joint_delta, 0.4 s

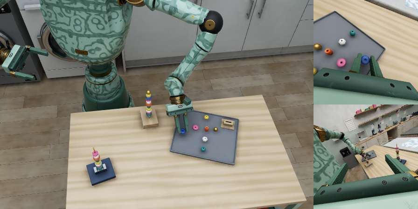R joints 23 55 -39 120 146 -50 124, 344 -82 317, 2 100 -7, 99 -3 -14, 110. L joints 45 81 -105 109 -1 -56 -37, 331 511 47, 62 33 -71, 47 -88 0, 25. Torso joints 475. Base. Camera 1075 565 1204, -59 -14 -80, -23 97 0

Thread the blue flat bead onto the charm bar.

L592522573566719455321497 B500500500
